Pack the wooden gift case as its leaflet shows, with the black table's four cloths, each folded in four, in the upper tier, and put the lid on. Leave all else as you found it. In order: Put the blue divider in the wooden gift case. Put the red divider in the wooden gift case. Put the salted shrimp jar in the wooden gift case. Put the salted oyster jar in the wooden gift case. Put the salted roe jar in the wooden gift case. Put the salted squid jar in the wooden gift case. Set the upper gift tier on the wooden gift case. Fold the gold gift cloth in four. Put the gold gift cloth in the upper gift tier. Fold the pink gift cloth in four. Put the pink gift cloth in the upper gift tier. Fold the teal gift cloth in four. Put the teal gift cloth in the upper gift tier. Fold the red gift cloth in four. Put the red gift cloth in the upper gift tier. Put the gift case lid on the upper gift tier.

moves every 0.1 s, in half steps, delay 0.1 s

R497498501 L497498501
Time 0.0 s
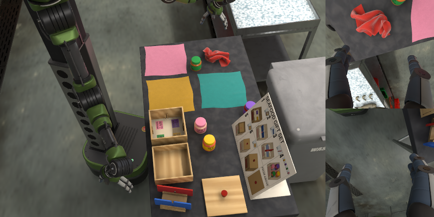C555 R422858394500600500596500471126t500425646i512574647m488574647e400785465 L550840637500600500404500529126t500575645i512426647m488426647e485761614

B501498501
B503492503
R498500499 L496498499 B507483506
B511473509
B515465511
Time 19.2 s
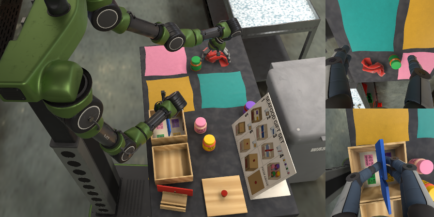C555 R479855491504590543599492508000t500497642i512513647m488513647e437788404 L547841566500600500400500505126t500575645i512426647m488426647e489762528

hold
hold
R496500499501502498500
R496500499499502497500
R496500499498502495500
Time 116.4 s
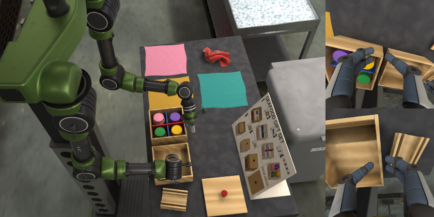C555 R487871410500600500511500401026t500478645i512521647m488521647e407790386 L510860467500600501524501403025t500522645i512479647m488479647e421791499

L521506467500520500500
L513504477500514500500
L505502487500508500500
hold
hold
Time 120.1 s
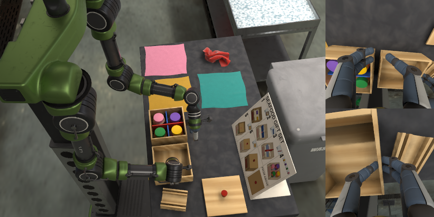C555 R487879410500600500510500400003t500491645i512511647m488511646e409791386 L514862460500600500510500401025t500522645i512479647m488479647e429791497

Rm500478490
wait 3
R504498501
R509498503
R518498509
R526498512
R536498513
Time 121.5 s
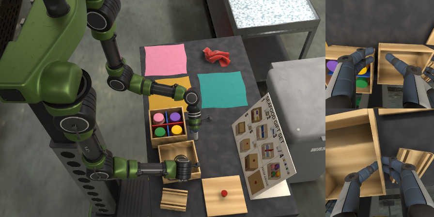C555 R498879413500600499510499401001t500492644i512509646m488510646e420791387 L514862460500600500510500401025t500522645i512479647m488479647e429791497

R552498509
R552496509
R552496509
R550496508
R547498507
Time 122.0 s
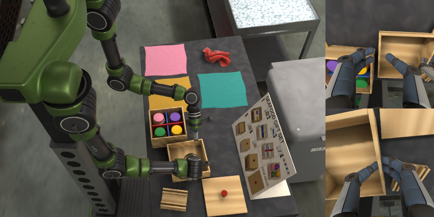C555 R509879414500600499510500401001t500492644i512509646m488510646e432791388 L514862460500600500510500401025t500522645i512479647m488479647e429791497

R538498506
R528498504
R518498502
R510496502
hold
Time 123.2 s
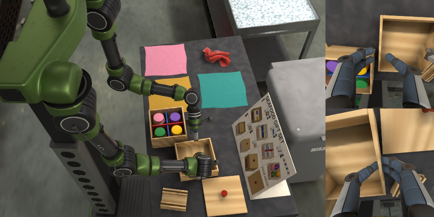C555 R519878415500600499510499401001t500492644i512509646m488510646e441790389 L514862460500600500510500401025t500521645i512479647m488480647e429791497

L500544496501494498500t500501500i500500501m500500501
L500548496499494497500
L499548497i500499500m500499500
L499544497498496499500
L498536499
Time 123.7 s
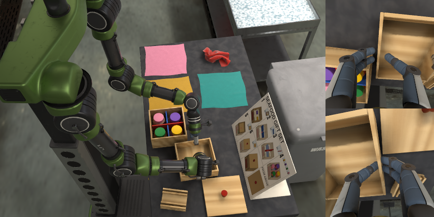C555 R519878415500600499510499401001t500492644i512509646m488510646e441790389 L514870459500600500514500401021t500520645i512481647m488481647e431791497

L498530499
L497522501
L498516499
L498508499
hold
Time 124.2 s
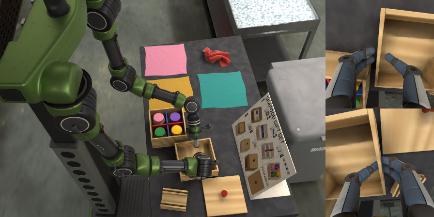C555 R519878415500600499510499401001t500492644i512509646m488510646e441790389 L514878459500600500516500401022t500521645i512481646m488481646e433791496

hold
hold
Lt500496500i500504500m500504500
hold
Li500504500m500504500
Lt500496500i500504500m500504500
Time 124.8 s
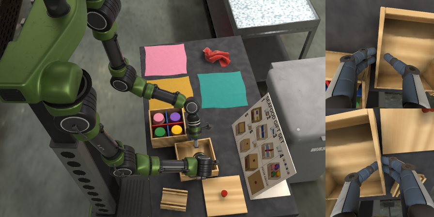C555 R519878415500600499510500401001t500492644i512509646m488510646e441790389 L514878459500600500516500401016t500517645i512484646m488484646e433791496

Lt500496500i500504500m500504500
Lt500496500i500504500m500504500
Lt500496500i500499500m500499500
Lt500496501i500499500m500499500
Lt500496501
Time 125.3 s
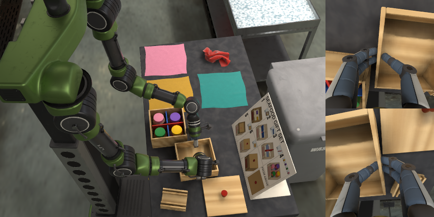C555 R519878415500600499510499401001t500492644i512509646m488510646e441790389 L514878459500600500516500401008t500512645i512486647m488486647e433791496

Lt500495500
Lt500499499i500501499m500501499
Lt500492496i500507498m500507498
Lt500483490i500515494m500515494
Lt500475484i500522490m500522490
hold
Lt500477486
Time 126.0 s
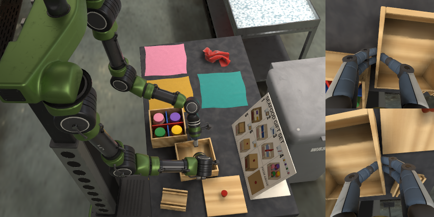C555 R519878415500600499510500401001t500492644i512509646m488510646e441790389 L514879459500600500516500401001t500506644i512488646m488488646e433791496

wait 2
R498496499 L498494499
R498490499 L498490499
R498482499t500523487m500477488 L498482499
R500474500 L498476499
R498466499 L497466501
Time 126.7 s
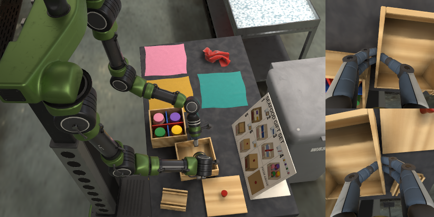C555 R519877415500600500510500401001t500492644i512509646m488510646e440790389 L514877459500600500516500401001t500506644i512488646m488488646e433791496

R498456499 L497456501
R497444501 L497444501
R497432501 L496432500
R496424500 L496424500
R495420502 L495420502
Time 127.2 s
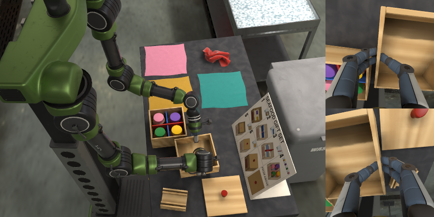C555 R519866415500600500510500401001t500492644i512509645m488510646e437790389 L514866459500600500516500401001t500506644i512488646m488488646e430791497

R490424509 L490424509
R484434515 L486432516
R472452530 L474452529500502500500
R463468542500502500500 L465470543
R454484556 L456484556t500478487m500521490
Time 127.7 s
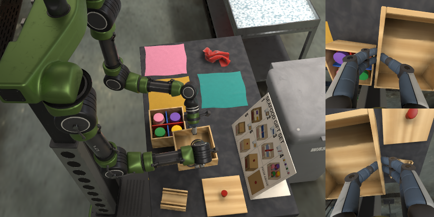C555 R516852419500600499510499401001t500492644i512509645m488510646e433791389 L511852462500600500515500401001t500506644i512488646m488488646e425791498

R449492562 L452492561500502500500
R447496564502502501500 L449496564
R447496564 L449498564
R447498564502504501500 L449498564
R447498564 L449496564502502501500
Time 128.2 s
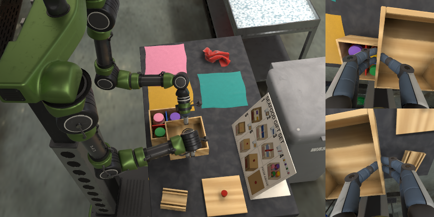C555 R507851431500600499509499400001t500492644i512509645m488510646e426791388 L503851474501600499514499401001t500506644i512488646m488488646e414790498

R447498564 L451496565
R446496565 L449498564
R446496565500502500500 L449498564499502502500
R447498564 L449498564
R447498564502502501500 L451496563500502500500
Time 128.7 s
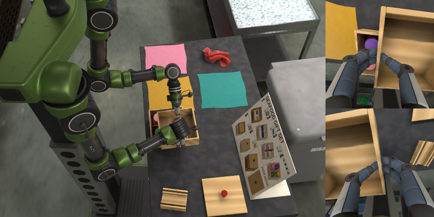C555 R495851446500600499507499400001t500492644i512509645m488510646e421791387 L491851490500600499513499401001t500506644i512488646m488488646e405788494

R449498562502502501500 L452498561502502501500
R451500557 L454500556502502501500
R459502549 L460504549
R465506538502502501500 L467506539
R474508531 L474510529
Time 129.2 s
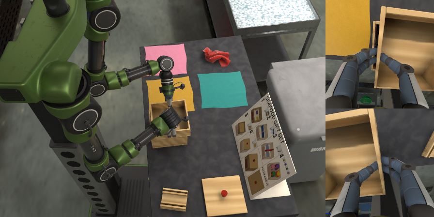C555 R485851459500600499506499400001t500492644i512509645m488510646e421791386 L483851503501600499512499401001t500506644i512488646m488488646e402787486

R480508520 L482508521
R487506512 L489506513
R493502506 L493502506
hold
hold
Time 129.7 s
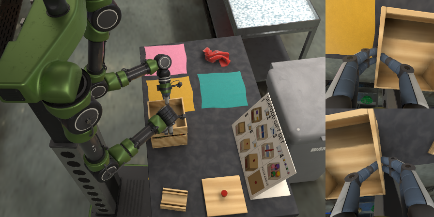C555 R482853463499600499506499400001t500492644i512509645m488510646e421791386 L480853506500600500512500401001t500506644i512488646m488488646e402787483

Lt500479488i500521490m500521489
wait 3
R498500499
R497502497 L497500497
R497502497500502500500 L497502497499502502500
R497504497 L498504495
R497504497 L498506495
R497506497 L497508497
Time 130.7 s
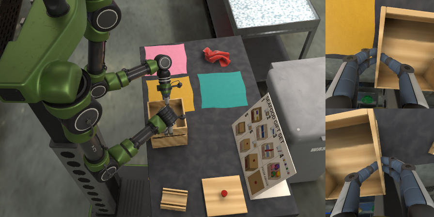C555 R482853462499600499506499400001t500492644i512509645m488510646e421791386 L480853506500600500511500401001t500506644i512489646m488488646e402787484

R499506497 L497508497
R498508499 L498508499
R498508499 L498506499
R498508499 L498508499
R498508499 L498508499
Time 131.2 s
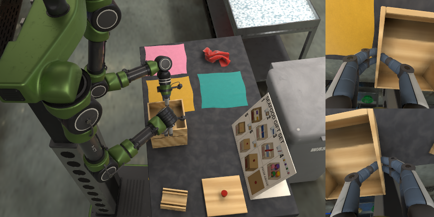C555 R482855462499600499505499400001t500492644i512509645m488510646e421791386 L480855506499600500511500401001t500506644i512489646m488489646e402787484

hold
R498504499 L498502499
hold
hold
hold
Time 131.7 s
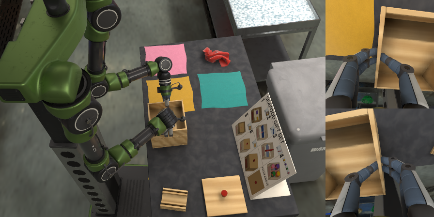C555 R482857462499600499505499400001t500492644i512509645m488510646e421791386 L480857506499600500511500401001t500506644i512489646m488489646e403787484

L498500499
R498500499 L498502499
R498502499 L498504499
hold
R498504499
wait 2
Rt500517491i500485493m500482492 Lt500484492i500516493m500516493
R498502499t500506498i500495498m500494498 Lt500495498i500506498m500506498
R498500499t500499500i500501500m500501500 L498500499t500501500i500499500m500499500
R498498499t500498500i500502500m500502500 L498498499t500502500i500498500m500498500
R498496499t500497500i500503500m500503500 Lt500503500i500497500m500497500
Rt500496500i500504500m500504500 L498498499t500504500i500496500m500496500
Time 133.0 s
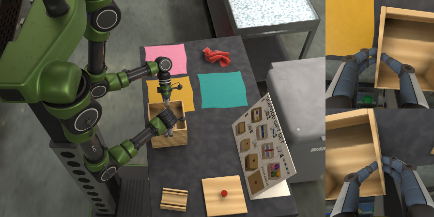C555 R482857462499600499505499400006t500489645i512511646m488512646e421792386 L480857506499600500511500401005t500509644i512486646m488486646e403787484

Rt500489500i500509500m500509500 Lt500513500i500491500m500491500
Rt500491500m500507500 Lt500511501i500494501m500494501
hold
Ri500503501 Li500499500
Rt500499501 L498498499
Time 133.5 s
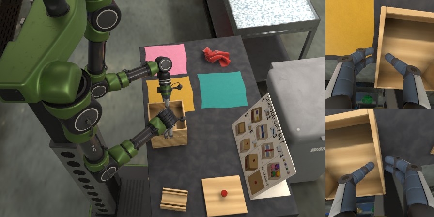C555 R482856462499600499505499400025t500479645i512521646m488520646e421791386 L480857506499600500511500401025t500521645i512479647m488479647e403787484

R500498500 Lt500501500
R500494500 L498494499
R500488500 L499488497
R501480498 L501478498
R503470499 L503470499500498500500
R509464499 L509464503500496500500
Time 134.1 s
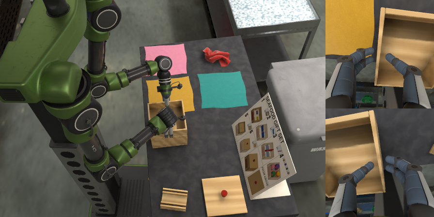C555 R482854462499600499505500400026t500478646i512521647m488521646e421791386 L480854506499600500511500401026t500522645i512479646m488479647e402787484

R518462498 L517462506500494500500
R532462499500502500500 L530462511500488500500
R543464499500504500500 L542464513501484498500
R549468499 L547468517501480498500
R548472498500504500500 L547470517501480498500
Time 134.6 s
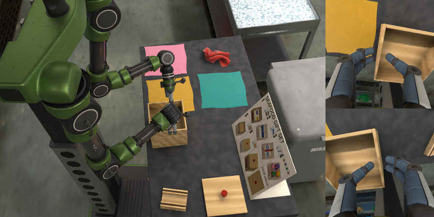C555 R488846462499600500504500400026t500478646i512521647m488521646e423791388 L485847508499600500518500402026t500522645i512479646m488479647e405788486

R537478497 L538476514500484500500
R525484496501502498500 L526482510500488500500
R511490498
hold
L498498499
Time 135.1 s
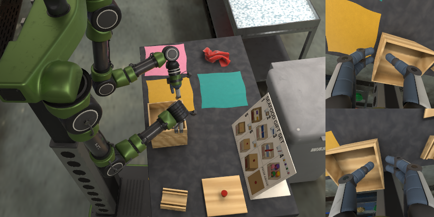C555 R495843461500600500502500400026t500478646i512521647m488521646e427791391 L492843510499600500528500404026t500522645i512479646m488479647e410789489

R498500499
hold
hold
B500504501
B499511502
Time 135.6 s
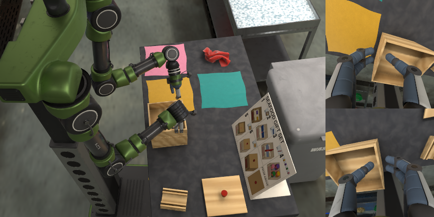C555 R495843462500600500502500400026t500478646i512521647m488521646e427791391 L492843510500600500528500404026t500522645i512479646m488479647e410789489

B499520504
B498528505
B498535507
B497542508
B497548509
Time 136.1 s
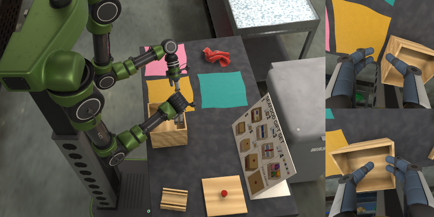C555 R495843476500600500504500400026t500478646i512521647m488521646e428791403 L491843524500600500530500404026t500522645i512479646m488479647e410789500

B497554510
B497558511
B496562512
B496565512
B496567512
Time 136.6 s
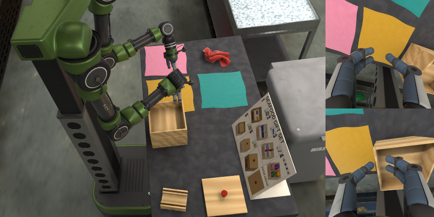C555 R493843509500600500508500400026t500478646i512521647m488521646e429791432 L487843557500600500533500406026t500522645i512479646m488479647e407789528

B496568513
B495567513
B495566513
B496563512
L498498495 B497560511
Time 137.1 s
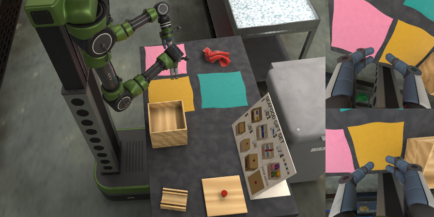C555 R489843548500600500513500401026t500478646i512521647m488521646e429791468 L481843596500600500538500407026t500522645i512479646m488479647e402789563

B497556510
B497551510
B497545509
B498538507
B498531505
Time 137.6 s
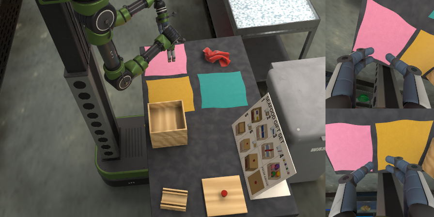C555 R485843576500600500516500401026t500478646i512521647m488521646e427791496 L476843624500600500541500409026t500522645i512479646m488479647e397789591

B498523504
B499514503
B500506502
hold
hold
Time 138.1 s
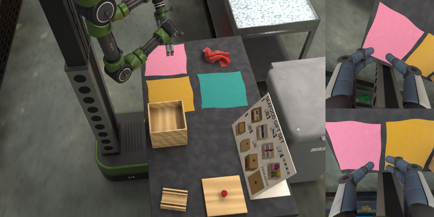C555 R483843587500600500517500401026t500478646i512521647m488521646e426791507 L473843635500600500542500409026t500522645i512479646m488479647e395789601

hold
hold
hold
R492504493t500493500i500507500m500507500 L507502494500502500500t500508500i500492500m500492500
R485508477500502500500t500491500i500509500m500509500 L520506482500504500500t500509500i500491500m500491500
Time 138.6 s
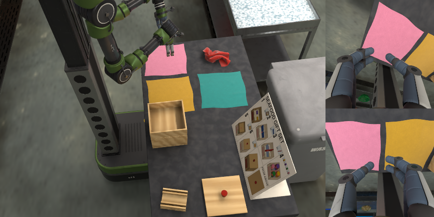C555 R483843587500600500517500401026t500478646i512521647m488521646e427791507 L473843635500600500542500409026t500522645i512479646m488479647e395789601

R472518454m500508500 L542512462500508500500
R462524435500504500500 L560516447500512500500
R452532421500506500500 L577522435501514498500
R448536415500506500500 L586524429501516498500
R447538412500506500500 L589526426499516497500
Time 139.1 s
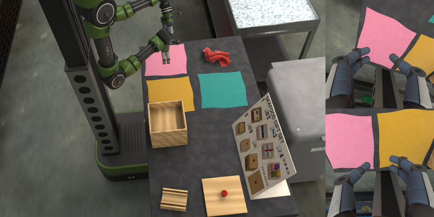C555 R476848576500600500514500401043t500469646i512530647m488530647e419791500 L484846625499600500535501406043t500531645i512470646m488470647e398790606

R448538415500506500500 L587526426499516497500
R454540421498506499500 L575528419498516499500
R461540432 L560530411499514497500
R471540445 L540534402498512499500
R479540458 L524536396499510497500
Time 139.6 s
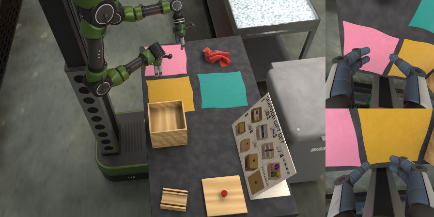C555 R466856560500600500511500401044t500469646i512530647m488530647e404789487 L500853608499600501524501403043t500531645i512470646m488470647e410791612

R487540465 L510538391498508499500
R488540470 L505540389499508497500
R490540471 L503540388498508499500
R490540471 L505540387498508499500
R491542471 L505540387498508499500
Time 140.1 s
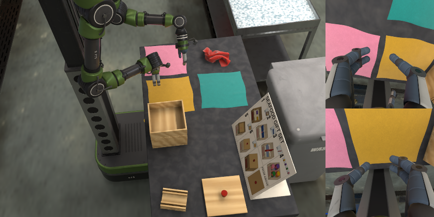C555 R464865553500600499511499401044t500469646i512530647m488530647e399787485 L503861585500600501518501402043t500531645i512470646m488470647e415791612

R491542471 L505542387498508499500
R491540473 L504542391499508497500
R492540476 L504542397498508499500
R492540480 L502544413498506499500
R495540485 L502546430
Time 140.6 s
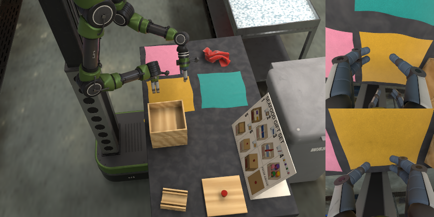C555 R462874547500600499511499401044t500469646i512530647m488530647e396786486 L504870561500600501512501401043t500531645i512470646m488470647e423791608

R496540492 L499550451498502499500
R496540499 L499552463
R497538501 L500552472
R497536501 L501548475
R498528499 L501538481
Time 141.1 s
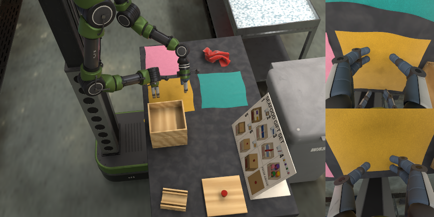C555 R462883545500600499511499401044t500469646i512530647m488530647e398787488 L504881551499600500510500401043t500531645i512470646m488470647e431789603

R498518499 L499524487
R498508499 L498512493
R497504501 L497504497
hold
hold
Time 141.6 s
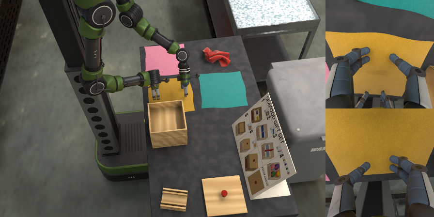C555 R462886545500600499511499401044t500469646i512530647m488530647e399788489 L504886549500600500511500401043t500531645i512470646m488470647e435788600

hold
R500500500 L499502502
R500504500 L499504502
R498508499 L499508502
R498510499503502499500 L497510501
R498510499 L498512499
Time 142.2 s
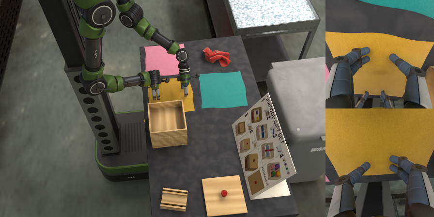C555 R462886545500600499511499401044t500469646i512530647m488530647e400788489 L504886549500600500510500401043t500531645i512470646m488470647e436787600

R498512499 L498512499499500497500
R497510501 L498510499
R499508502 L498506499
hold
hold
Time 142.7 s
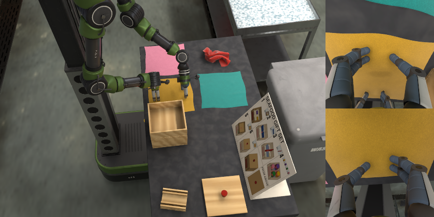C555 R462889545500600501510501400044t500469646i512530647m488530647e400788490 L504889549501600500510500401044t500531645i512470646m488470647e437787600

L499502502
Lm500501500
hold
Rt500505500i500496500m500496500 Lt500496500i500504500m500504500
Rt500506500i500495500m500495500 Lt500495500m500505500
Li500504500
R498502499t500506499i500495500m500495500 Lt500495500i500504500m500505500
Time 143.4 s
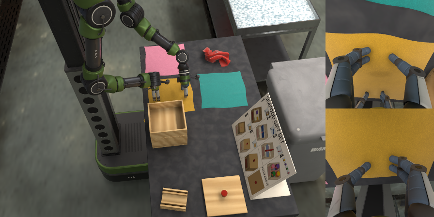C555 R462889545500600500510500400041t500471646i512529647m488528647e400788490 L504889549500600500510500401041t500529645i512472646m488470646e437787599

Rt500506499i500495500m500495500 Lt500495500i500504500m500505500
Rt500506500i500495500m500495500 Lt500495500i500504500
Rt500505500i500495500m500495500 Lt500495500i500504500m500501500
Rt500505500i500494500m500495500 Lt500495500i500504500
Rt500505500m500495500 Lt500495500i500504500m500501500
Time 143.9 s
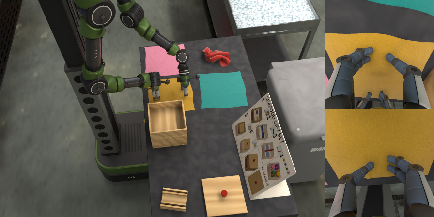C555 R462889545500600500510500400028t500479646i512524647m488523647e400788490 L504889549500600500510500401030t500522645i512478646m488471647e437787599

Rt500505500i500494500m500494500 Lt500495500i500504500m500501500
Rt500505500i500493499m500494499 Lt500495500i500504500m500501500
Rt500505500i500493499m500497499 Lt500495500i500504500
Rt500505500i500494499m500498499 Lt500495500i500504500m500501500
Rt500505500i500495500 Lt500494500i500504500
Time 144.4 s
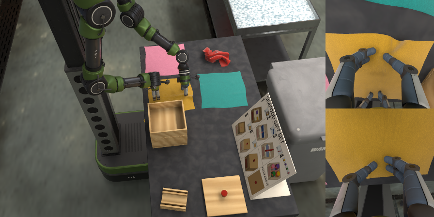C555 R462889545500600500510500401015t500487645i512517647m488520647e400788490 L504889549500600500510500401021t500515646i512484646m488469647e437787599

Rt500505500i500495500m500499500 Lt500494500i500504501
Rt500505500i500495500 Lt500499499i500504500
Rt500506500i500495500 Li500505500
Rt500501499i500495500 Li500506500
Ri500495500 L497502501i500505500m500499500
